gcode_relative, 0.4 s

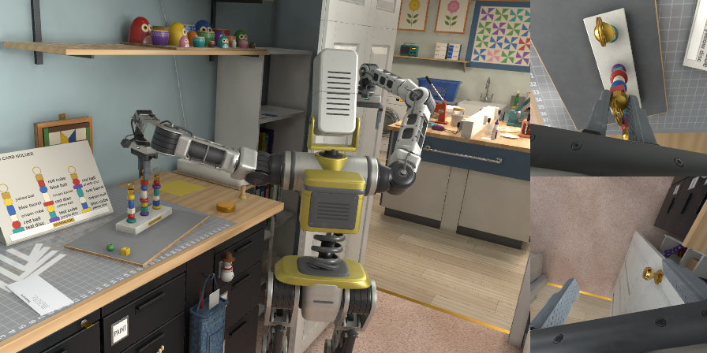R 471 -172 394, 0 0 -100, 0 100 0, 110. L 254 637 190, 0 0 -100, 72 69 0, 22. Base. Camera -1425 215 719, 96 -1 -29, 1 -100 7

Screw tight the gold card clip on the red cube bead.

T2 G91 G1 X0.6 Y-0.3 Z-0.1 A-0.4 B0.0 C-48.1 S17.3
